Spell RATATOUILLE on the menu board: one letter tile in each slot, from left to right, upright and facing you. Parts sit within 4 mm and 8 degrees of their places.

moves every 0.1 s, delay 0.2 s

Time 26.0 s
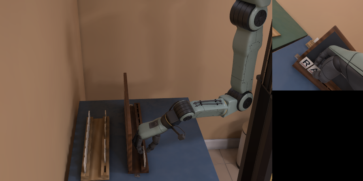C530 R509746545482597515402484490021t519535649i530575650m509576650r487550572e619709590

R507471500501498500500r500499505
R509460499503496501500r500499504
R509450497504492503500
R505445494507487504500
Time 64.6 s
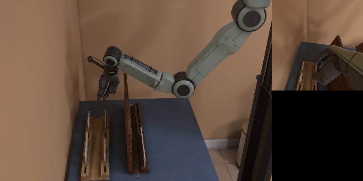C530 R455720609464591479537535586027t519533648i531579650m509579650r487549580e547686589

R492517508496522493500
R497514506497521493500
R500513505498521493500
R505512504499521492500
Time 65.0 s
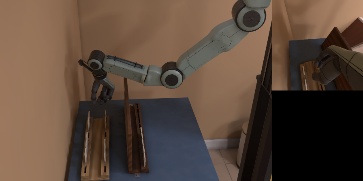C530 R451728613468593484567534566027t519533648i531579650m509579650r487549580e535674592

R509510503499521492500
R511510503499521492500
R513510502499520493500
R514510500500518494500
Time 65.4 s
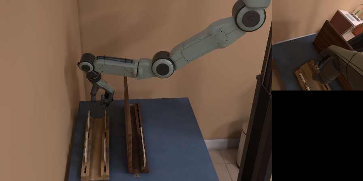C530 R454733615475597492588526539027t519533648i531579650m509579650r487549580e527662595

R513509500500514495500
R509506500500509497500
R505503500500505499500
hold
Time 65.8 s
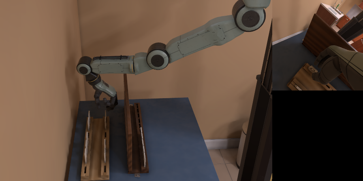C530 R460738616482598497597518516027t519533648i531579650m509579650r487549580e524657597

hold
R499501499i500499500m499499500
R500508500499500502500t500503500i500496500m499495500
R501515500499500503500t500505500i500495500m500494500
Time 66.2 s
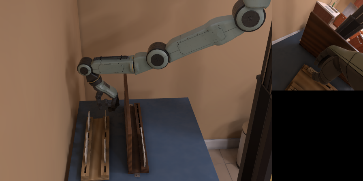C530 R461738616483598498598518513027t519533648i531579650m509579650r487549580e524657597

R502518500500500504500i500494500m500494500
R501516500500500504500t500504500i500494500m500494500
R500512500t500504500i500494500m500494500
R500506500500500501500i500494500m500494500
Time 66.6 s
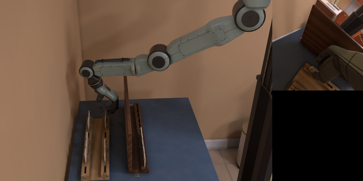C530 R461745616478598497597522513016t519537648i531573650m508572650r487549580e527663597

R500502500500500501500t500504500i500494499m500494499
Rt500504500i500494499m500494499
Rt500504500i500495500m500496500
Rt500502500i499500500m500499500
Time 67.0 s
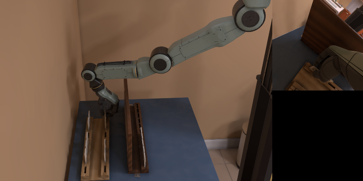C530 R461747616476597497596524513005t519541649i531566650m508565650r487549580e528663597

Rt501506498i499499499m500499499r500500498
R499498500t501510496i498497498m499497497r500500496
R499491500500500498500m499496497
R499483501500499497500t501509497i499494498m499494497r500500496
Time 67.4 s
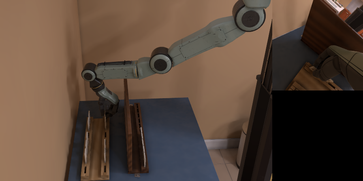C530 R461747616476597497596524513003t520543649i531566650m508564650r487549579e528663597

R496475502500499497500r500500497
R492471505500497498500m500495498r500500497
R486473512500490503500r500500497
R482479518500484509500
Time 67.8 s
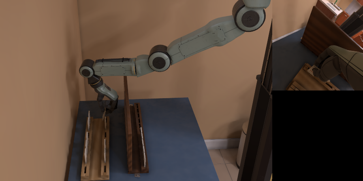C530 R459739616480598497597520514001t520544648i531565650m508563649r487549574e524658598

R484483519499482511500t500508498r500501497
R490486513500483511500
R494489508500484511500r500501497
R496489505500484511500
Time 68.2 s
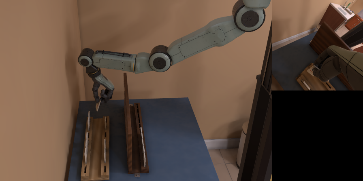C530 R452729623469595490588532536001t520544648i531565650m508564649r487549571e530666599

R500486503500484511500r500501498
R504485501500484511500
R506484500500484510500
R510482498501482510500
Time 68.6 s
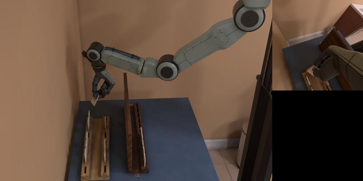C530 R450723625458588480569546556001t519544648i531565650m508564650r487550568e540678599

R513479495502480511500
R516477494502479511500
R520475493503477511500
R523473492504475511500
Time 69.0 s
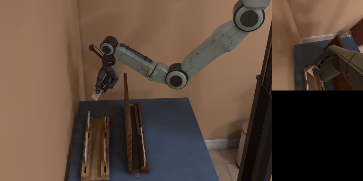C530 R455714623451581468542554573001t519544648i531565650m508564650r487551568e551688599

R526472491506474511500
R528472490508473510500
R529473488510472510500
R530475488511472510500
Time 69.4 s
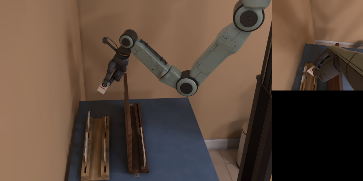C530 R466701619453577456502550586001t519544648i531565650m508564650r487551568e564696598

R530478488512473510500
R531480488514474509500
R531484488515474509500
R530490487516474508500
